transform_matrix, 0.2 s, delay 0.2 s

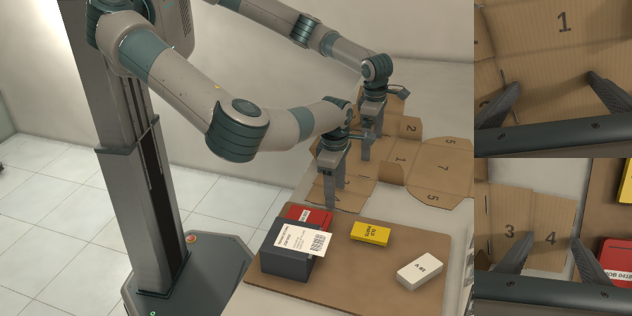R 572 -153 27, 1 7 -100, -21 -97 -7, 70. L 653 119 15, 0 0 -100, -21 -98 0, 126. Base. Camera 678 -1174 843, -29 78 -55, 96 28 -10
right matrix: 0.977 -0.213 0.014 0.572 -0.213 -0.974 0.073 -0.153 -0.002 -0.074 -0.997 0.027; gripper: 0.070
left matrix: 0.977 -0.213 0.003 0.653 -0.213 -0.977 0.000 0.119 0.003 0.000 -1.000 0.015; gripper: 0.126
base: 0.000 0.000 0.000

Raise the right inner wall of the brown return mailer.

right matrix: 0.977 -0.213 0.014 0.574 -0.213 -0.974 0.070 -0.149 -0.001 -0.072 -0.997 0.014
left matrix: 0.977 -0.214 0.005 0.653 -0.214 -0.977 0.003 0.119 0.004 -0.004 -1.000 0.004; gripper: 0.128
